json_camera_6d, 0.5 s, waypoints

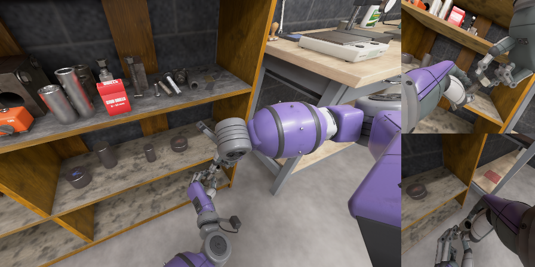R 54 110 545, -36 71 60, 63 -28 72, 19, tips 15 22 124, 15 69 126, 6 43 74, -10 40 66. L 31 151 576, 37 -34 87, 81 58 -12, 12, tips 15 -32 124, 23 -59 125, 7 -59 125, -10 -43 56. Head -36 42. Camera 1083, 0 -74 -67
{"right": {"position": [0.054, 0.110, 0.545], "rotation": [-0.683, -0.641, 0.350, 0.634, -0.282, 0.720], "gripper": 0.019, "thumb": [0.015, 0.022, 0.124], "index": [0.015, 0.069, 0.126], "middle": [0.006, 0.043, 0.074], "ring": [-0.010, 0.040, 0.066]}, "left": {"position": [0.031, 0.151, 0.576], "rotation": [0.458, -0.744, -0.486, 0.807, 0.578, -0.123], "gripper": 0.012, "thumb": [0.015, -0.032, 0.124], "index": [0.023, -0.059, 0.125], "middle": [0.007, -0.059, 0.125], "ring": [-0.010, -0.043, 0.056]}, "head": [-0.632, 0.735]}

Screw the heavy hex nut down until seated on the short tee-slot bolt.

{"right": {"position": [0.054, 0.110, 0.545], "rotation": [-0.683, -0.641, 0.350, 0.634, -0.283, 0.719], "gripper": 0.003, "thumb": [0.016, 0.034, 0.122], "index": [0.017, 0.056, 0.122], "middle": [0.006, 0.043, 0.071], "ring": [-0.010, 0.040, 0.063]}, "left": {"position": [0.031, 0.151, 0.576], "rotation": [0.459, -0.744, -0.486, 0.807, 0.578, -0.123], "gripper": 0.000, "thumb": [0.018, -0.056, 0.115], "index": [0.021, -0.048, 0.121], "middle": [0.005, -0.049, 0.120], "ring": [-0.010, -0.043, 0.056]}, "head": [-0.631, 0.734]}
